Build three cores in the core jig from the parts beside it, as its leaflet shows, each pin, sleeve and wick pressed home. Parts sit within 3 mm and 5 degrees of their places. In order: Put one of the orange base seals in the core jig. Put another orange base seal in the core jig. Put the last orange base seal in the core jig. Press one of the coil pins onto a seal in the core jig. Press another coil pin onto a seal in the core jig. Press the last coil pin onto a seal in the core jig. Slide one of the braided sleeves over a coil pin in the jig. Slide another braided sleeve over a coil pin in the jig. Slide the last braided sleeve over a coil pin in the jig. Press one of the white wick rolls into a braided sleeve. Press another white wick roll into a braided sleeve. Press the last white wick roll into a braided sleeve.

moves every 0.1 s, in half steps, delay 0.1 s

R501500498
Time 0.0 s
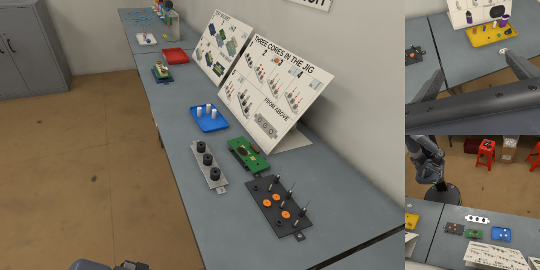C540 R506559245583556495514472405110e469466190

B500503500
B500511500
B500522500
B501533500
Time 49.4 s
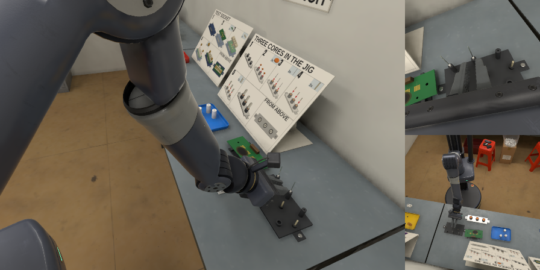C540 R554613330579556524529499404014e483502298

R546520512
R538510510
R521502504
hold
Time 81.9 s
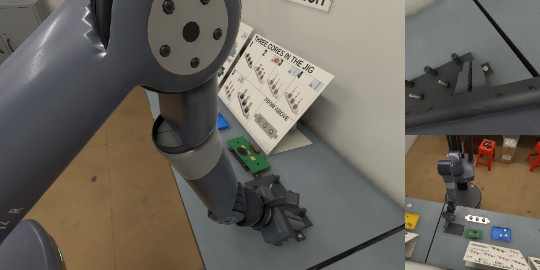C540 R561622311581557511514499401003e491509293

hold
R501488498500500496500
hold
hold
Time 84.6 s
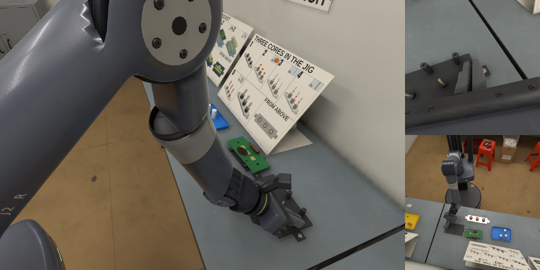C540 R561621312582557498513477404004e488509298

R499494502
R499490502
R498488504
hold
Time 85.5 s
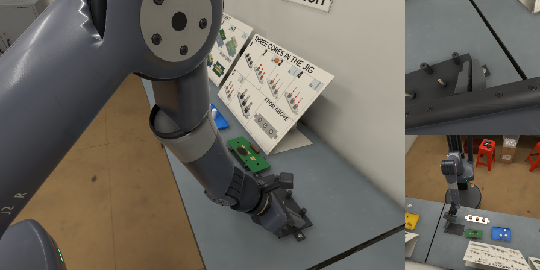C540 R561621312581558498514477404004e488508298

R498480504
hold
R498480504
hold
hold
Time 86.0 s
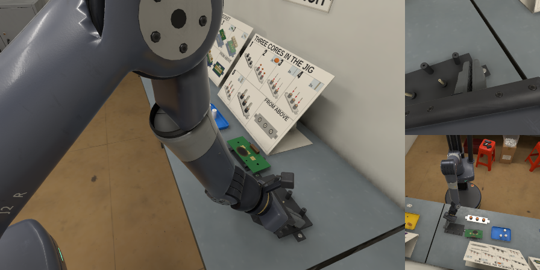C540 R561621312581559498514477404004e488508297

R499478502
R499476502
R499474502
R499474502
hold
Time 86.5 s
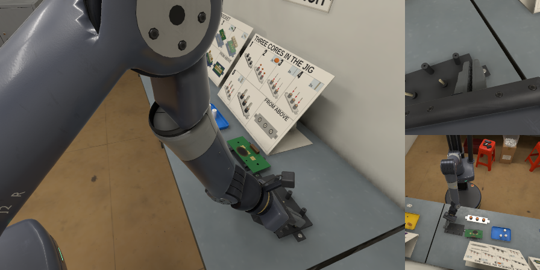C540 R561620312581559498514477404004e487507297

R499478502
hold
hold
R496474503
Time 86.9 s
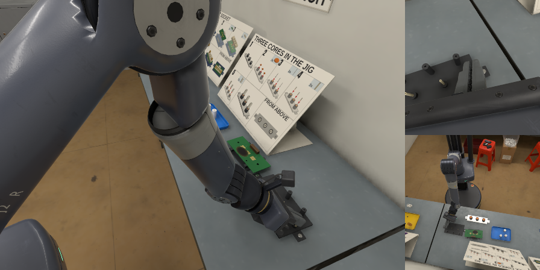C540 R561620312581559498514476404003e487507297

R497478501
R498486499
R501502498500500496514
R501502498499500497511
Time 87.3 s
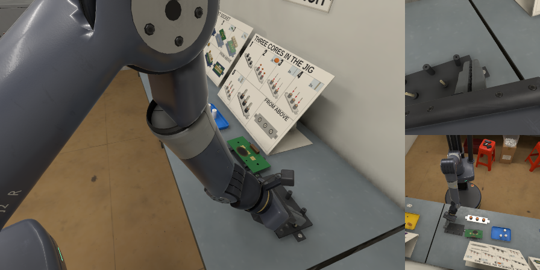C540 R561619312582557498514476404003e488507297

hold
hold
hold
R496500498504504500500
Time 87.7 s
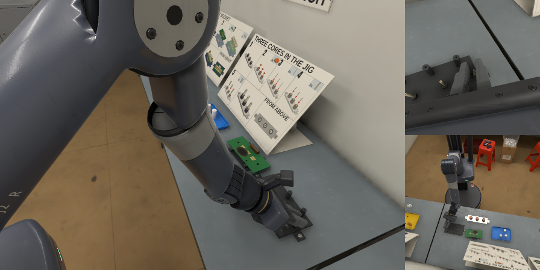C540 R561620312582557498514476404014e488508297

R497500496512510499500
R499500497513512500500
R499500497511510501500
R499500497512510499500
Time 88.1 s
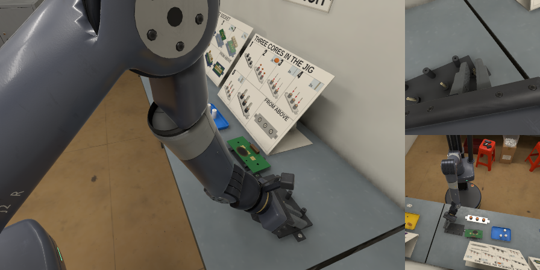C540 R561620312582557496506484402014e488508298

R499500497513510500500
R499498497513510502500
R500498496513510500500
R499500497513510500500
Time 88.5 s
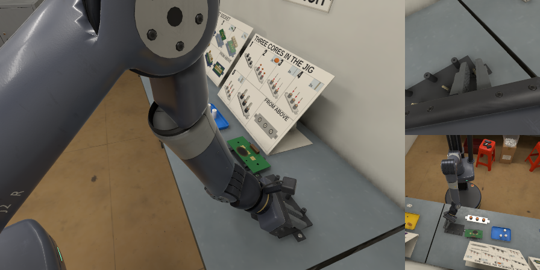C540 R561620311581558495499494400014e488508298

R499502497511510501496
R499506497507508499500
R499514497504504500500
R498510499
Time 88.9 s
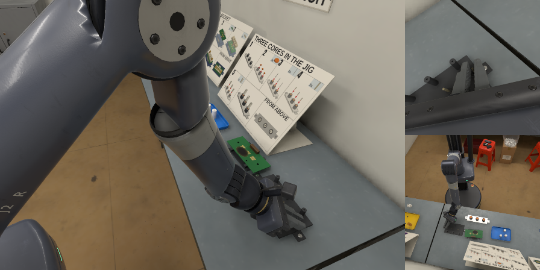C540 R561622311581558494493500400010e488509298

hold
hold
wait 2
R499498497500500500490
hold
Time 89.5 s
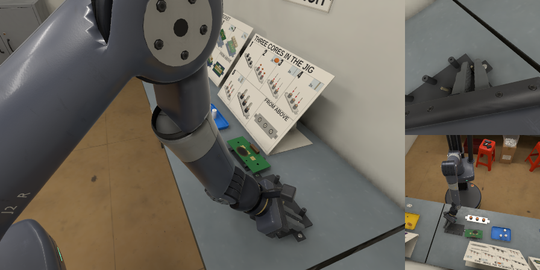C540 R561623311581558494493500400006e489510298

hold
hold
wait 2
R499498497504500500500
R499498497509500500500
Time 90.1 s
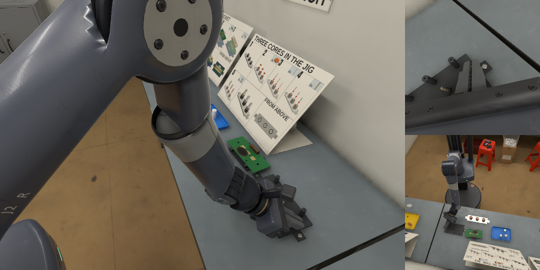C540 R561623311581558494493500400003e489510298

R499496497512500499500
R499496497513500497500
R499496497514502498500
R499496497514502498500
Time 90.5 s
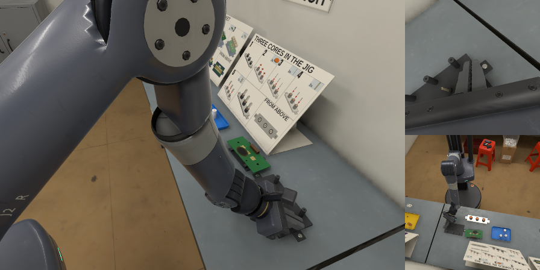C540 R561623311581558498494506400003e489509297

R499494497514502498500
R499494497514500498500
R499494497517500497500
R499492497517502497500
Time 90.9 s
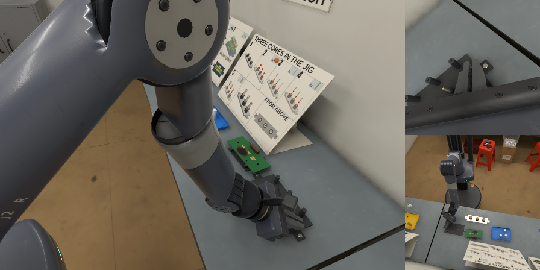C540 R561623311582558502494513401004e490509296

R500492496514502498500
R500492496513502497500
R500492496510502498500
hold
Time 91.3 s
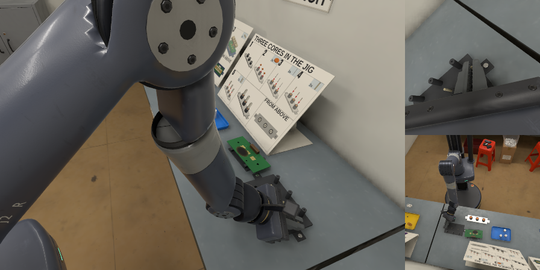C540 R561623311582557506493520402005e491509295

hold
R500490496506502496500
R500488496
R500484496504502496500
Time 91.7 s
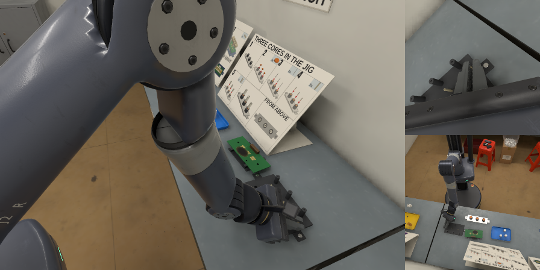C540 R561623311582557506493520402005e491509295

R500482496
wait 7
R500480496
R500478496505502494500
hold
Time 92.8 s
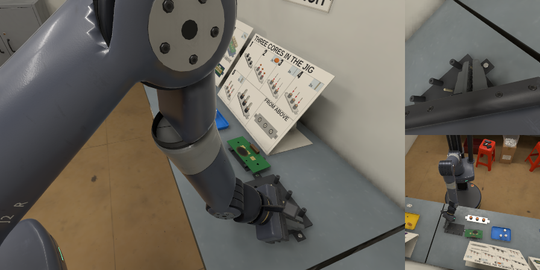C540 R561623311582557506493520402005e490509295

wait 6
R500478496
hold
hold
R500476496
hold
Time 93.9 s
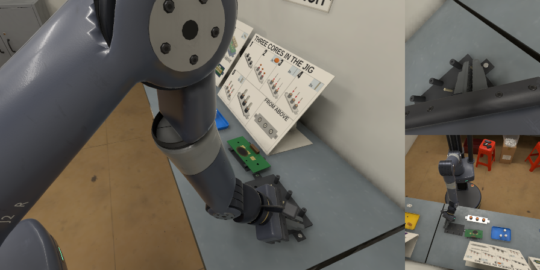C540 R561622311582557506494520402005e490509295

R500476496
R500476496
hold
hold
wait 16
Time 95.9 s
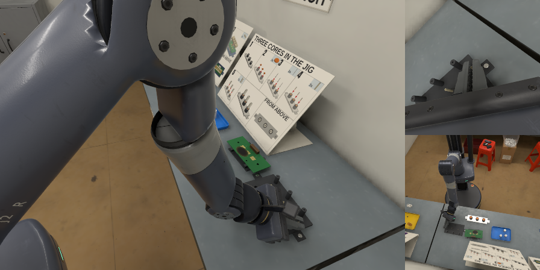C540 R561622311582557506494520402004e490508294

hold
hold
hold
hold
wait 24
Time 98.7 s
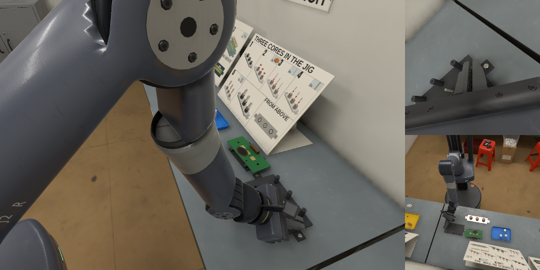C540 R561622311582556506494520402004e490508294

hold
hold
hold
hold
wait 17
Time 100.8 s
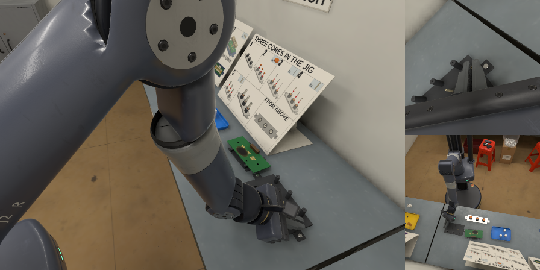C540 R561622311582556506494520402004e490508294

hold
hold
hold
hold
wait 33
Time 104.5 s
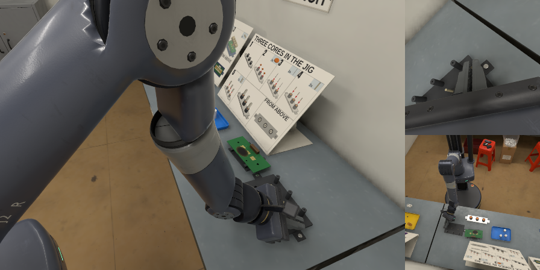C540 R561622311582556506493520402004e490508294

hold
hold
R501480498
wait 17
R501480498
hold
hold
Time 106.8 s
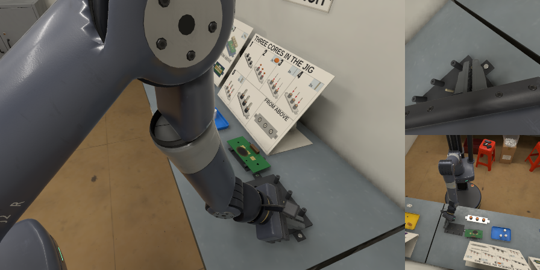C540 R561621311582556506493520402004e490508294

hold
hold
hold
hold
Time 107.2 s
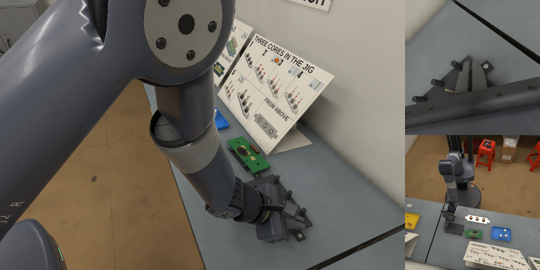C540 R561621310582556506493520402003e490508294

hold
hold
hold
hold
hold
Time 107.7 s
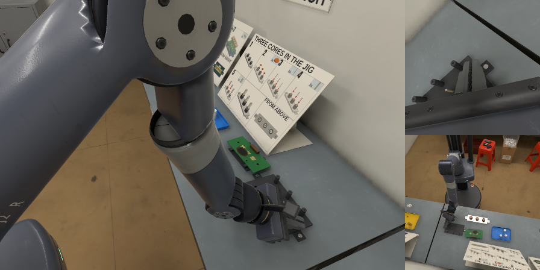C540 R561621310582556506493520402003e490508294

hold
hold
hold
hold
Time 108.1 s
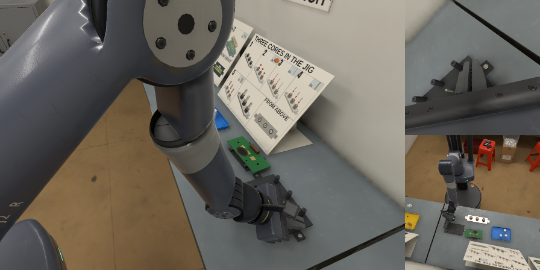C540 R561621310582556506493520402003e490508294

hold
hold
R500480500
hold
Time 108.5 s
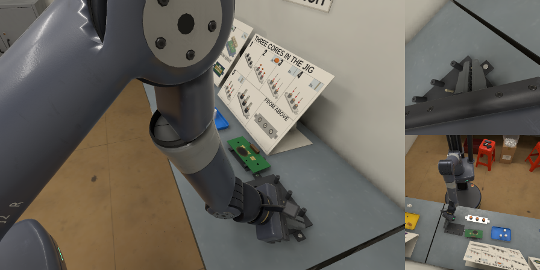C540 R561621310582556506493520402003e490508294

hold
hold
hold
hold
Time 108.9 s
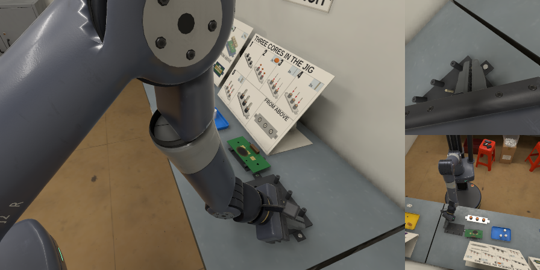C540 R561621310582556506493520402003e490508294

hold
hold
R502480501
hold
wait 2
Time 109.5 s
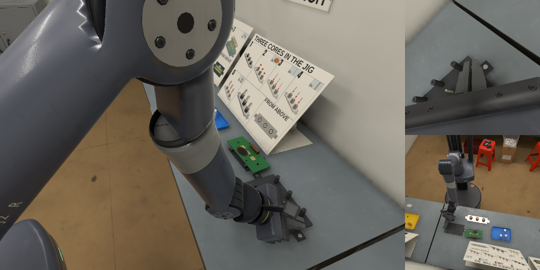C540 R561621310582557506493521402003e490508294

hold
hold
hold
hold
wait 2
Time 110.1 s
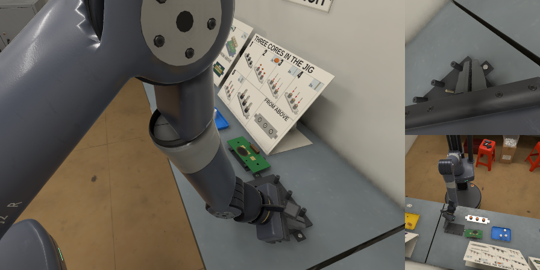C540 R561618311584554507493522403003e489506294

hold
hold
hold
hold
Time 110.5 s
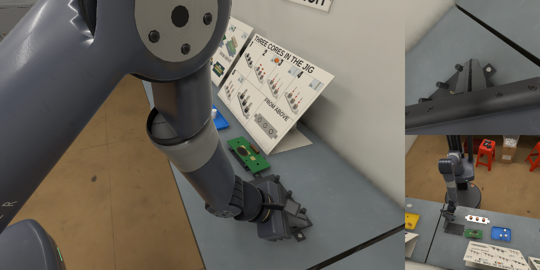C540 R561619311584554507493522403002e489507294

hold
R496500498
hold
R497498496
hold
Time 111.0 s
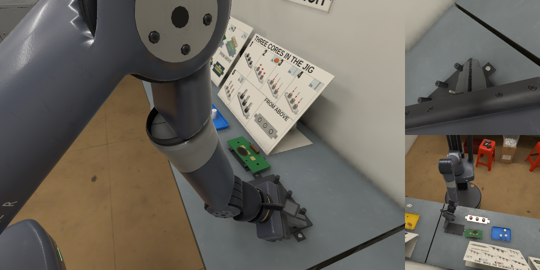C540 R561619310584555507493522403002e489507294

hold
hold
R498472499
R497444501
R491432504499498502500
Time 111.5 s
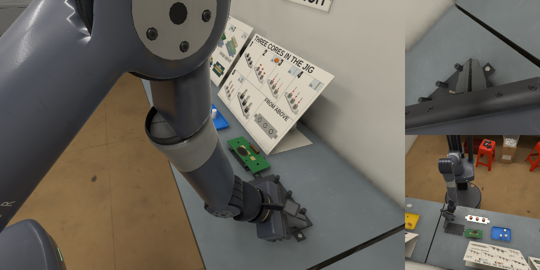C540 R561615310584554507493522403002e487502292

R482434513497496501500
R456446534494490499500
R435464555491484500500
R424482563489480499500
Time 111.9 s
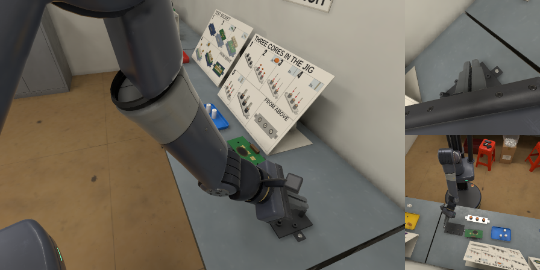C540 R554603316583555510499519402002e476493293

R420490565489478499500
R421494564489480499500
R418494566488480501500
R419496564488480501500
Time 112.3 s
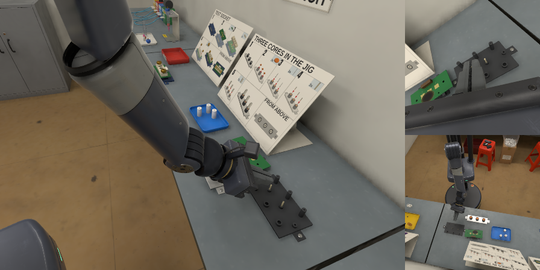C540 R536601330581556518514510402002e466489299

R422496562490480502500
R425498561491480500500
R433502554491482500500
R450512542493486501500
